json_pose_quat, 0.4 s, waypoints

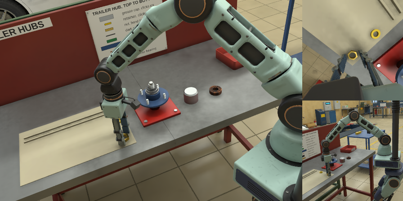R 504 287 877, 1 1 -100, 68 -74 0, 50. Base. Camera -215 567 1619, 68 -39 -62, -59 -80 -13
{"arm": {"position": [0.504, 0.287, 0.877], "rotation": [0.004, -0.932, -0.364, -0.004], "gripper": 0.050}, "base": [0.000, 0.000, 0.000]}

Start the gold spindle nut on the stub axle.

{"arm": {"position": [0.505, 0.287, 0.877], "rotation": [0.001, -0.932, -0.363, -0.005], "gripper": 0.009}}
